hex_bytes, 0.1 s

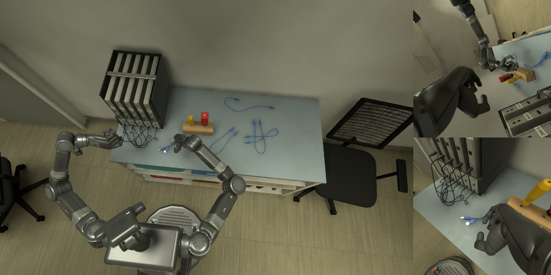R -182 1232 406, -46 83 -31, -18 26 95, 12, tips 18 28 106, 18 66 107, 6 43 74, -10 40 66, -21 39 59. L -415 994 396, 59 36 72, -78 0 63, 12, tips 17 -28 106, 17 -66 108, 7 -44 74, -10 -40 66, -21 -39 60. Base. Camera 1354, 1 93 36, 100 -1 0

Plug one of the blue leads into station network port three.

8598AC8E17A7718702E10800800800800800800800800800800800800800800800800800800800800800E05800800800800800800800800800800800800800800800800800800
